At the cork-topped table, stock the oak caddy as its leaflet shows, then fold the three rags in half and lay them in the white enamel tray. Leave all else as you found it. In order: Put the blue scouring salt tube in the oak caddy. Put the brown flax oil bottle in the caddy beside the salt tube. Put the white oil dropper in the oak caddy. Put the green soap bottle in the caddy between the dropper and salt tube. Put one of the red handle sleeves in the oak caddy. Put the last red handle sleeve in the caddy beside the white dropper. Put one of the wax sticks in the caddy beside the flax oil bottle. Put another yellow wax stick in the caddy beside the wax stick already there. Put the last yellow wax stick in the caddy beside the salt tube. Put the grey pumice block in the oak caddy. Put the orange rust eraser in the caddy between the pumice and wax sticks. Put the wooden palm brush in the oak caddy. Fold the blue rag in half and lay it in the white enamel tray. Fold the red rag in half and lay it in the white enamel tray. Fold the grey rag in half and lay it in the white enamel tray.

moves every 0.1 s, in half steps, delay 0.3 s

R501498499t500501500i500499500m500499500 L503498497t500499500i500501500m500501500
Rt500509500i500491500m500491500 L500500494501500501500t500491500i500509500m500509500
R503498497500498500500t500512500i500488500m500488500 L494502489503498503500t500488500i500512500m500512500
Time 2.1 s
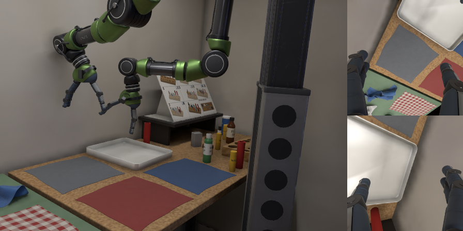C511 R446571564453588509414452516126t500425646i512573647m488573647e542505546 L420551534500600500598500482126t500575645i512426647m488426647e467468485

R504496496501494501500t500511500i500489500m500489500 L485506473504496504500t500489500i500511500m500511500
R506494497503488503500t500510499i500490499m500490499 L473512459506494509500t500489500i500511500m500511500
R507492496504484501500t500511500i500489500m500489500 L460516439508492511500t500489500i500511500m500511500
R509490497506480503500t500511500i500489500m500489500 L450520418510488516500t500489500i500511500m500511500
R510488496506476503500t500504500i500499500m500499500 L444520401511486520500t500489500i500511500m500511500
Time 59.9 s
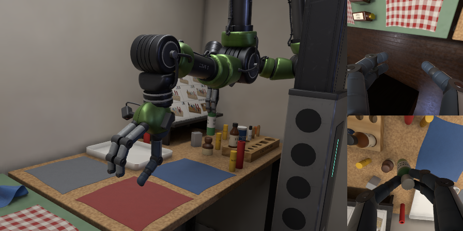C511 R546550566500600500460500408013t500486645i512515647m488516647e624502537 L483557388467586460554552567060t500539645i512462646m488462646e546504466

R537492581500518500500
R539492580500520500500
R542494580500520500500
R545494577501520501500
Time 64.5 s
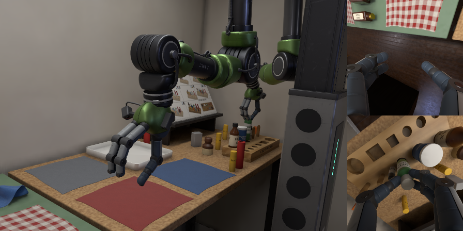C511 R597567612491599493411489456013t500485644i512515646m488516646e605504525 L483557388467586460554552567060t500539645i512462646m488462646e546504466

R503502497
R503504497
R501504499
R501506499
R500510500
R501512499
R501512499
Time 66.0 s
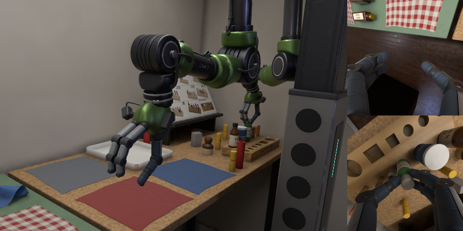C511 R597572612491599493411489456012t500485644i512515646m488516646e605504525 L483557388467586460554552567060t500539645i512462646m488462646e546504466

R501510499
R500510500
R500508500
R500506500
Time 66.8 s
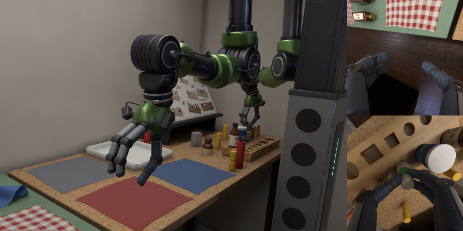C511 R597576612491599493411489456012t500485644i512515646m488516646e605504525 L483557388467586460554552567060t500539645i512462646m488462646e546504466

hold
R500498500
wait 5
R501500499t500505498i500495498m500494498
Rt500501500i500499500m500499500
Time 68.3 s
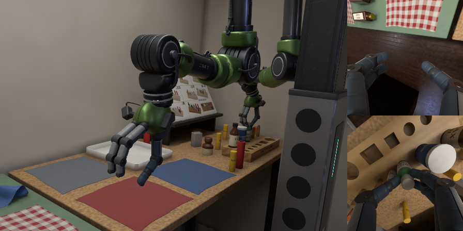C511 R597576612491599493411489456018t500483644i512518646m488519646e605504525 L483557388467586460554552567060t500539645i512462646m488462646e546504466

Rt500497501
hold
hold
Rt500499500
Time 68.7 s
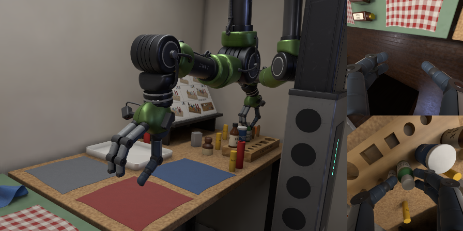C511 R597576612491599493411489456031t500475646i512523646m488524646e605504525 L483557388467586460554552567060t500539645i512462646m488462646e546504466

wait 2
R503492500
R503484500
R503468500
R501452501
R496434501
R484422498500498500500
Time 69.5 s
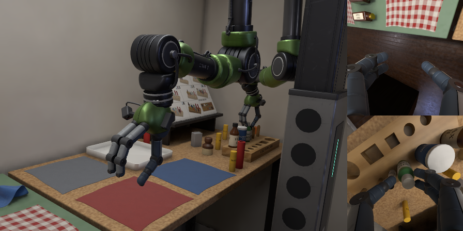C511 R598574612491599493411489456031t500475646i512523646m488524646e605504525 L483557388467586460554552567060t500539645i512462646m488462646e546504466

R459430495500492500500
R432448491501486499500
R414470487501480499500
R404484485501476499500
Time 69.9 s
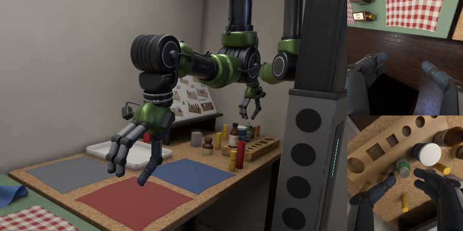C511 R595563612491599493412489455031t500475646i512523646m488524646e606504524 L483557388467586460554552567060t500539645i512462646m488462646e546504466

R401490485503474500500
R401492485503472500500i500501500m500501500
R400494484503468500500
R400496481503466500500t500499500i500502500m500502500
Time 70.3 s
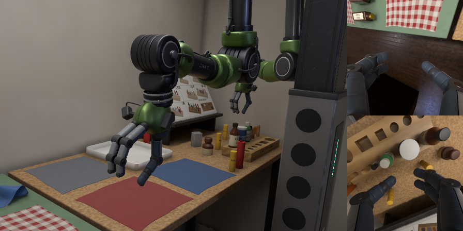C511 R578559610494600494419491442031t500475646i512524646m488524646e609504527 L483557388467586460554552567060t500539645i512462646m488462646e546504466

R400498478503464500500i500501500
R403498475501464501500t500498500i500502500
R403498472503462500500i500501500
R404498468503462500500t500498500i500502500m500502500
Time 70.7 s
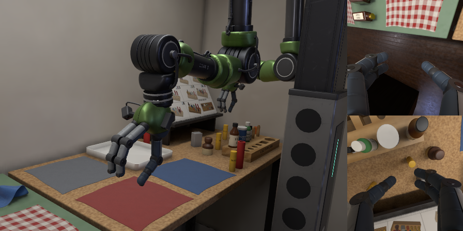C511 R564558607496600495429493430034t500474646i512525647m488525646e610504532 L483557388467586460554552567060t500539645i512462646m488462646e546504466

R404500465503460500500i500501500
R406500464504460501500t500498500i500502500
R406502461503462500500t500499500i500501500
R407502460503462500500t500499500i500502500m500502500
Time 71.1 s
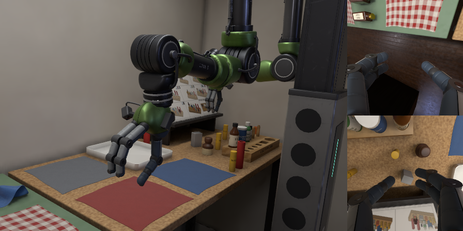C511 R548558602498600496446495416037t500472646i512527647m488527646e608505536 L483557388468586460554552567060t500539645i512462646m488462646e546504466

R410502457503464500500t500499500
R410504457503464500500t500498500i500502500
R408504455503466500500
R407504457503468500500t500498500i500502500m500502500
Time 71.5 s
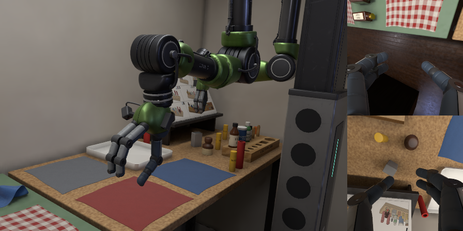C511 R531559595499600498468497405041t500471646i512528647m488528646e603505540 L483557388468586460554552567060t500539645i512462646m488462646e546504466

R407504460503470500500i500501500
R407504465503470500500t500498500i500502500m500502500
R405504478501474501500t500499500i500501500
R402504492501478501500t500499500i500501500
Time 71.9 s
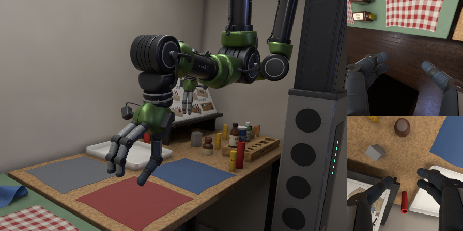C511 R518559589500600499483499401044t500469646i512530647m488530646e596505543 L483557388468586460554552567060t500539645i512462646m488462646e546504466

R404506510
R406508525500492500500
R412508542
R418508553
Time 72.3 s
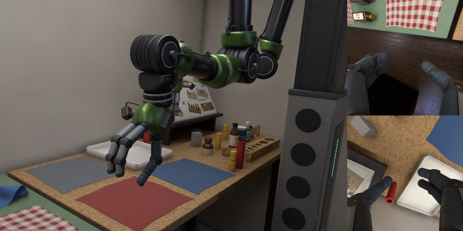C511 R502560586500600500496500400046t500468646i512531647m488531646e584503546 L483557388468586460554552567060t500539645i512462646m488462646e546504466

R423508562
R427510563
R433522563
R440538559
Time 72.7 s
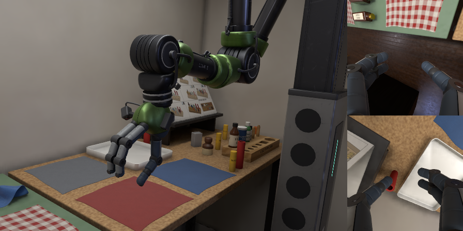C511 R487562594501600500498500400046t500468646i512531647m488531646e569499551 L483557388468586460554552567060t500539645i512462646m488462646e546504466

R456562546
R471578531
R489578517
R499568507
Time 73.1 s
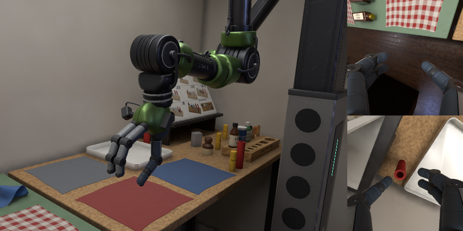C511 R476568603501600500498500400046t500468646i512531647m488531646e554491558 L483557388467586460554552567060t500539645i512462646m488462646e546504466

R504550501
R506532500
R504518499
hold
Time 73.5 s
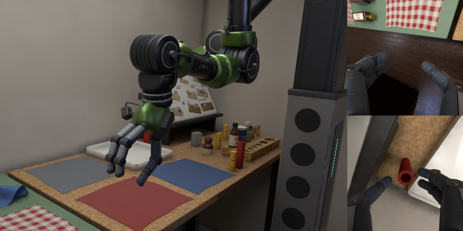C511 R475580606501600500498500400046t500468646i512531647m488531646e546484562 L483557388468586460554552567060t500539645i512462646m488462646e546504466

R503502500
Rt500504500i500496500m500496500
Rt500505500i500495500
Rt500505500i500495500m500496500
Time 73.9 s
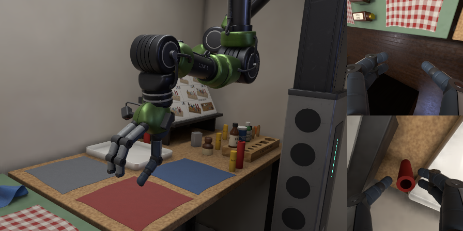C511 R475582605501600500498500400046t500468646i512531647m488531646e544482562 L483557388468586460554552567060t500539645i512462646m488462646e546504466

Rt500505500i500495500m500496500
Rt500505500i500495500m500496500
Rt500505500i500495500m500496500
Rt500505500i500495500m500496500
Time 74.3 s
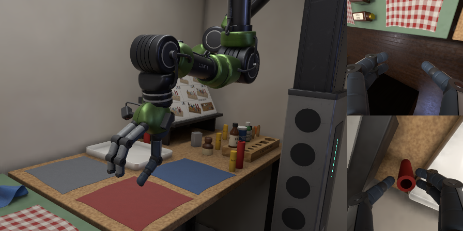C511 R475582606501600500498500400036t500473646i512526647m488526646e544482562 L483557388468586460554552567060t500539645i512462646m488462646e546504466

Rt500505500i500495500m500496500
Rt500505500i500495500m500496500
Rt500501500i500499500m500496501
Rt500502499i500498499m500501500
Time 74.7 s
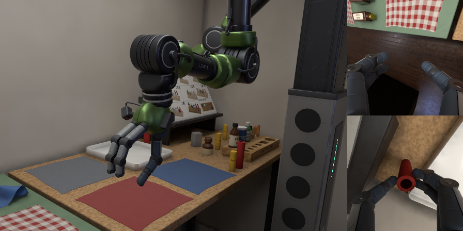C511 R475582606501600500498500400024t500479646i512520647m488521646e544482562 L483557388468586460554552567060t500539645i512462646m488462646e546504466

Rt500506498i500495498m500498499
Rt500510497i500492498m500495498
Rt500512496i500491497m500492497
Ri500490497
Rm500492498
hold
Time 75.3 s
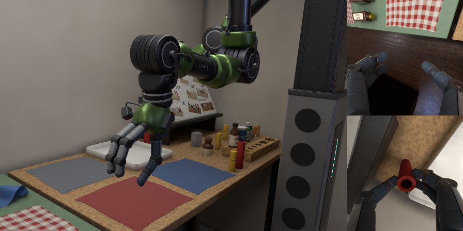C511 R475582606501600500498500400022t500481645i512520647m488521646e544482562 L483557388468586460554552567060t500539645i512462646m488462646e546504466

Rt500508497i500491497m500494498
Rt500507498i500492498m500495499
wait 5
R504496499
hold
hold
R503498500
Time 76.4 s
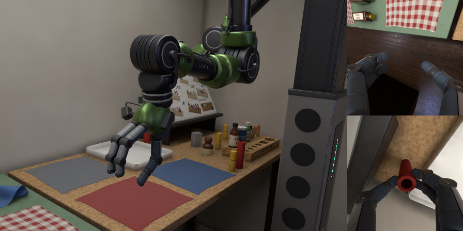C511 R475582606501600500498500400021t500481645i512519647m488520646e544482562 L483557388468586460554552567060t500539645i512462646m488462646e546504466

hold
hold
R503490500
R503482500
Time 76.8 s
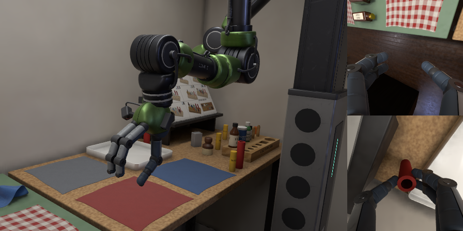C511 R475582606501600500498500400021t500481645i512519647m488520646e544483562 L483557388468586460554552567060t500539645i512462646m488462646e546504466

R501468499
R503454497
R506432494
R514420486
